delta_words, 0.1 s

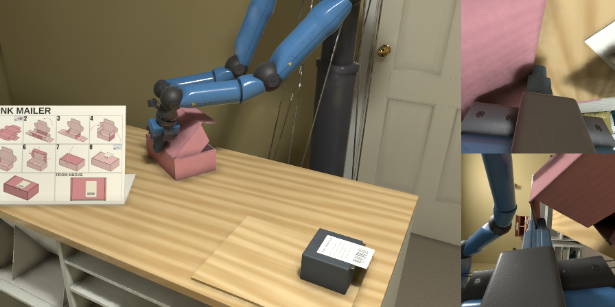R -159 567 1568, 52 0 -85, -22 97 -13, 2. L -250 659 1400, -31 90 30, -85 -12 -52, 0. Base. Camera 737, 0 44 90, 100 0 0

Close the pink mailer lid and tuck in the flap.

R left 5 up 17 near 3 tipaway 7 tipright 10 open 24 L down 1 tipaway 0 open 1 B500500500
